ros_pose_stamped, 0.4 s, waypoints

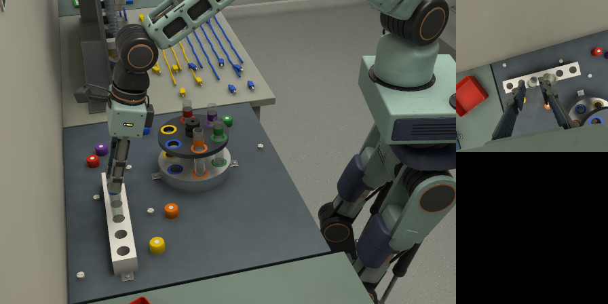R 668 255 156, 25 6 -97, 22 -98 0, 35. Camera 462 1125 853, -2 -80 -59, -100 3 -1
pose: {position: {x: 0.6679, y: 0.2554, z: 0.1555}, orientation: {x: -0.985, y: -0.110, z: -0.129, w: 0.016}}
gripper: {position: 0.0350}

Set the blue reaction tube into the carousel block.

pose: {position: {x: 0.6683, y: 0.2554, z: 0.1558}, orientation: {x: -0.986, y: -0.106, z: -0.129, w: 0.016}}
gripper: {position: 0.0008}
